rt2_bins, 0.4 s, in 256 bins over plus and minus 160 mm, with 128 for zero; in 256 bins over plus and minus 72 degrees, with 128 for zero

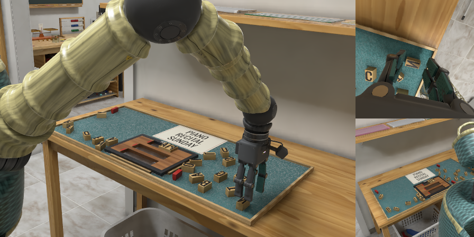R 600 -552 75, -1 0 -100, -100 -10 1, 52. Camera -206 -1054 601, 67 66 -34, 71 -70 4

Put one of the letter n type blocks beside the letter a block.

0 128 128 117 128 128 128 137
